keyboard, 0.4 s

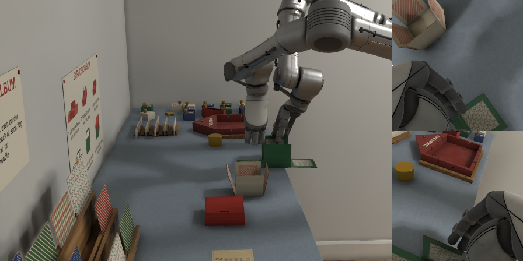R 246 520 1809, -34 94 -10, 3 12 99, 19, tips 16 33 134, 25 68 136, 6 69 135, -11 69 132. L 153 483 1727, 2 75 67, 3 -67 74, 22, tips 15 -32 135, 25 -70 135, 7 -71 136, -11 -70 131. Base. Camera 591, -1 26 97, 100 3 0

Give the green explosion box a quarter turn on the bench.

R> d3 f1 w4 i5 j4 x15 thumb 1 5 0 index 0 -7 0 middle 0 -6 0 ring 0 -7 0 L> d78 r8 s81 x1
